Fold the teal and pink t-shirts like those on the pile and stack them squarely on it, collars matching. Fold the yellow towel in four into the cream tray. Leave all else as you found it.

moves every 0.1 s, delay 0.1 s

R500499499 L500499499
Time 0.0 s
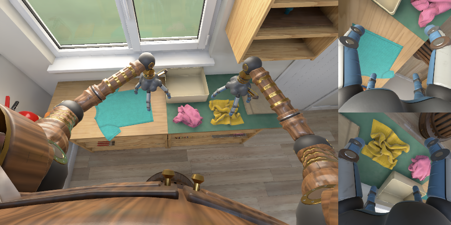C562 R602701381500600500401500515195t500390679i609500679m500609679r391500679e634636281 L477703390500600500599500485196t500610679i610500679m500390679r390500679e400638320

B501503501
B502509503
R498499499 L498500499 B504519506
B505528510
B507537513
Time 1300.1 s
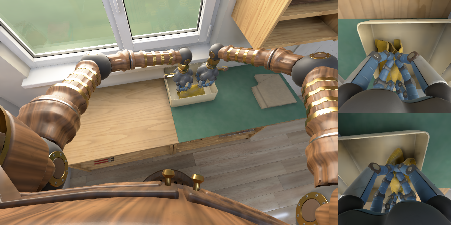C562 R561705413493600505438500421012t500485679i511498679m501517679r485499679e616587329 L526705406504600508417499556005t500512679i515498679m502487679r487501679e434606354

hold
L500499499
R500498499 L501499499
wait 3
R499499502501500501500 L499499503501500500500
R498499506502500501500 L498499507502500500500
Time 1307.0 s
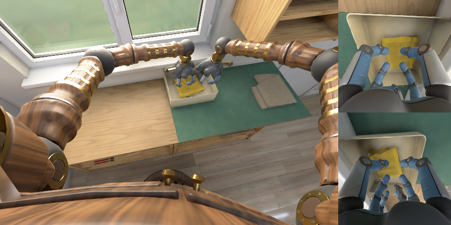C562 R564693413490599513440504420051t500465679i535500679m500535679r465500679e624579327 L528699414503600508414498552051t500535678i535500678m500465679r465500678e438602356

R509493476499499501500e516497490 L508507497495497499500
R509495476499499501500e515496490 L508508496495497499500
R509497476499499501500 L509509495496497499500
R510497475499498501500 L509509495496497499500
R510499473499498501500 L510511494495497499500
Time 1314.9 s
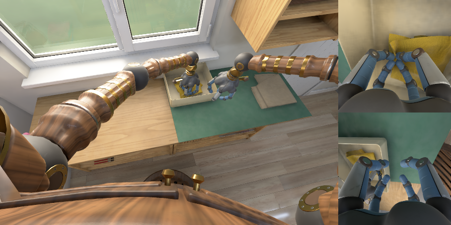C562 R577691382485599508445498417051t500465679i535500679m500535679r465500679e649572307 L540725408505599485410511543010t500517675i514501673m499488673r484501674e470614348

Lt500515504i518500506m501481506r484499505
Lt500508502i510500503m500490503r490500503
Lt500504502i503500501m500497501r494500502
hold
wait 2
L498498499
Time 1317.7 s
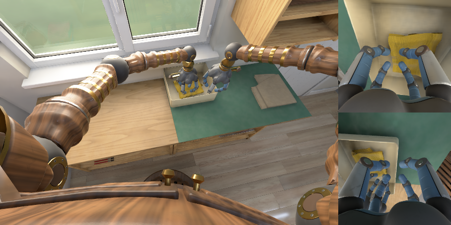C562 R571693398489599503450497414044t500468678i532500678m500532678r468500679e636575319 L535712408507600494414510550043t500531679i531500679m500469679r469500679e451610353

R489507526498499498500e466514522 L488496495502502498500
R488507526499499498500e465515521 L488496495502502499500
R489508524499498498500e465516518 L489497495502502499500
R491510520499498498500e466516515 L491497496501502498500
R493512516499499498500e466517514 L493498496501502498500
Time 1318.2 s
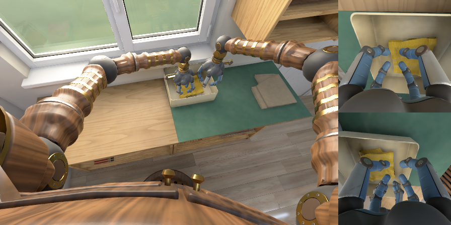C562 R566698413492600498453495412045t500468678i533500678m500532678r467500679e617583330 L529710406511599498417510554043t500531679i531500679m500469679r469500679e438610352

R494514512498499498500e466518512 L496499497
R494517509498498498500e465519511 L499501497501501500500
R495519506498498497500 L500503498502500500500
R496520503498498497500 L500504499
R497517502499498498500 L499504498
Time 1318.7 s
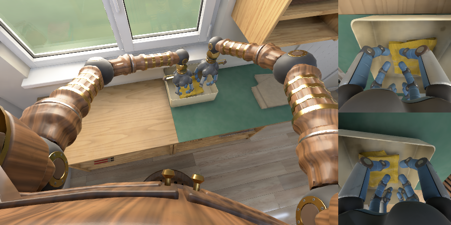C562 R563706418496600493455492411045t500468678i533500678m500532679r467500679e604589334 L528711405511599500417510555043t500531679i531500679m500469679r469500679e435611351

R498513500500499499500 L499502498
R499506498
L500500499
hold
hold
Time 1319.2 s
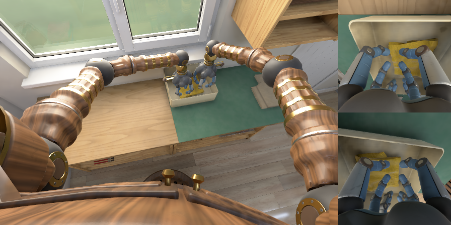C562 R563711418497600492456492410045t500468678i533500678m500532679r467500679e597594335 L528713405511599500417510555043t500531679i531500679m500469679r469500679e436612351

R500499499
hold
L500499499
hold
L501499499
hold
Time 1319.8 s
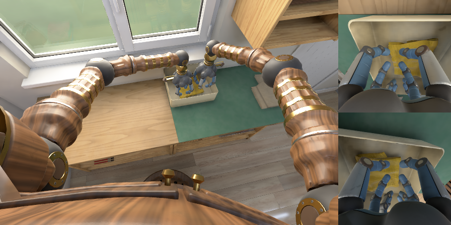C562 R563712419497600492456492410045t500468678i533500678m500532679r467500679e597595335 L528713406511599500417510555043t500531679i531500679m500469679r469500679e436612351

L500499499
hold
R499500498 L499501499
R499504496500500499500 L499504499
R499509494501501499500 L500508498
R498513493502502499500 L500512498
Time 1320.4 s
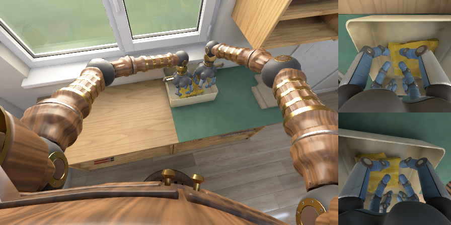C562 R563713418498600492456492411045t500468678i533500678m500532679r467500679e597595335 L528714406511599500417510555043t500531679i531500679m500469679r469500679e436612351

R499516493502502498500 L500515498
R499518494502502498500e487510500 L501516498499500500500
R499518496502502498500 L500516499
R499517498502502499500 L499516499
R499515497502501499500 L500514498
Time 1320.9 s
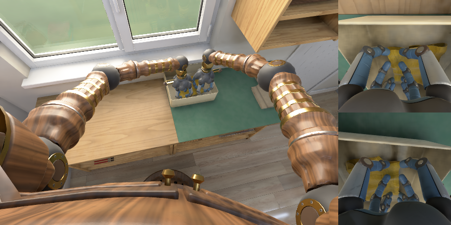C562 R562723416501600495452496412045t500468678i533500678m500532679r467500679e595599334 L529723406511599498417510555043t500531679i531500679m500469679r469500679e440616349

R500511498 L500509499
R500506498 L499505499e509499501
Rt500499501 Lr500500501e507499501
Lt500501500
Rr498499502 L500502499r500501501
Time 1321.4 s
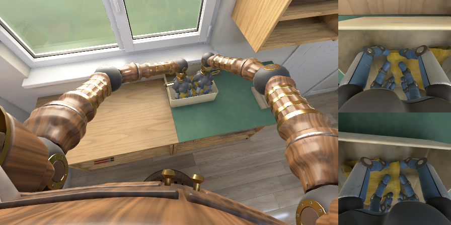C562 R562727417501600498452498412045t500467679i533500678m500532679r469500678e593603334 L529727406511599499417510555041t500530679i531500679m500469679r469499679e443618349

hold
Rt500506500i496500501m500496501r502499502 Lt500497501i494500500m500505500r505501500
Rm500496500
Rt500506500i495500500m500495500r498500501 Lt500496501i494500500m500505500r505501500
R501503497t500506500i494500500m500494500 Lt500495500i494500500m500506500r506501500
Rt500506500i494500500 Lt500495500i494500500m500506500
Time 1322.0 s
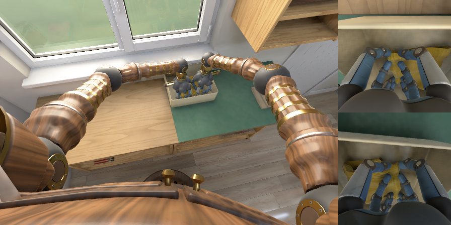C562 R562727417501600498452498412035t500474679i528500679m500528679r470501678e594603334 L529727406511599499417510555032t500525679i525500679m500474679r473499680e443618349

Rt500506499i494500499m500494499 Lt500495500i493500499m500506499r501501499
Rt500506499i494500499m500494499 Lt500495500i493500499m500507499
Rt500506500i494500500m500494500 Lt500494500i493500499m500507499
Rt500505500i495500500m500495500 Lt500494499i493501499
Rt500505500i494500500m500494500 Lt500494500i493501499m500507499
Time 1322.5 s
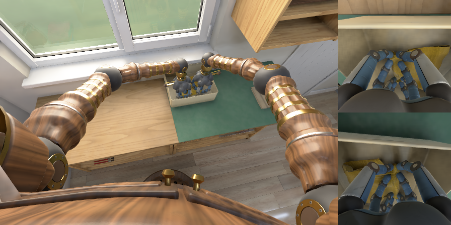C562 R562727417501600498452498412018t500483680i520500680m500521680r470501677e593603334 L529727406512599499417510555018t500517679i517499680m500480680r472499679e442618349

Rt500506499i493500499m500493499 Lt500494500i493501499m500508499
Rt500507499i492499499m500493499r497499501 Lt500500499i492501498m500506498
Rt500507499i496499498m500492499 Li491501498m500503497
Rt500502499m501492499 Lt500491496i488501494m501513493r509501496
Rt500508495i487499494m501489494r504499499 Lt500481491i475500484m501527485r523500488
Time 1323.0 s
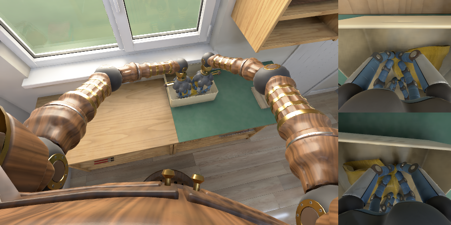C562 R562727417501600497452498412011t500486681i519502681m499516682r469501677e593603334 L529727406512599499417510555014t500515679i513500681m499482680r472500679e442618349

Rt500518489i473498485m501476484r518499492 Lt500473484i464500472m501539474r535500478
Rt500527483i461499474m501464473r530500484 Lt500473482i462501469m501541470r533500478
Rt500529481i459498470m502462471r530500483 Lr522501485
Rt500528481r525500485
R499501498i468493475m503465473 Li463502470
